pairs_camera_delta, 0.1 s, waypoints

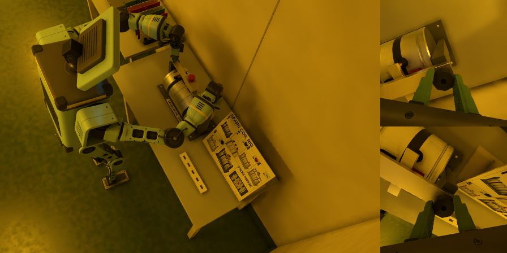R 98 -90 1777, -9 43 90, 96 28 -3, 31. L -90 -400 1906, -10 43 90, 8 -90 44, 31. Base. Camera 1826, 9 -43 -90

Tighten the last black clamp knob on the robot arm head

R: position x=+0 y=+0 z=-1 rotation rx=+0.0 ry=-0.2 rz=-0.5 grip=+14 | L: position x=-1 y=+0 z=-1 rotation rx=+0.0 ry=-0.2 rz=-0.3 grip=+13 | base forward=+1 left=+1 turn_left=+0.0
